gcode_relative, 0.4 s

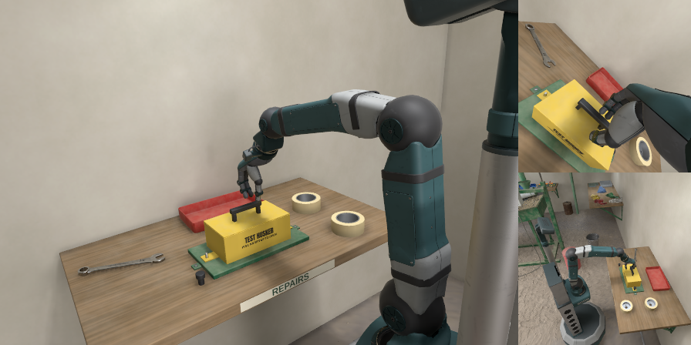R 520 -145 1022, -6 3 -100, 94 -34 -7, 36, tips 15 22 125, 21 72 125, 4 72 125. Base. Camera -68 630 1434, 55 -76 -34, -82 -56 -7

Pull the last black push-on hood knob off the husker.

G91 G1 X-13.7 Y-86.1 Z-30.9 A0.7 B1.2 C-9.6 S35.6
